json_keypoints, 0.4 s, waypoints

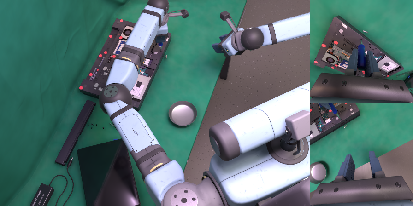R 598 -127 919, 61 29 -74, 43 -91 0, 36. L 755 46 879, 0 0 -100, -96 30 0, 19. Camera -217 434 2236, 46 -16 -87, -41 -91 -4
{"right": {"points": [525.0, -161.6, 1008.2, 585.7, -102.0, 919.1, 609.5, -152.6, 919.0]}, "left": {"points": [755.0, 46.5, 999.4, 736.4, 51.8, 879.4, 773.4, 40.4, 879.4]}}

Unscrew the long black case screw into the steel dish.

{"right": {"points": [524.8, -161.6, 1008.3, 585.5, -102.0, 919.2, 609.3, -152.6, 919.1]}, "left": {"points": [754.8, 45.7, 998.2, 749.4, 54.4, 878.2, 759.4, 36.5, 878.2]}}
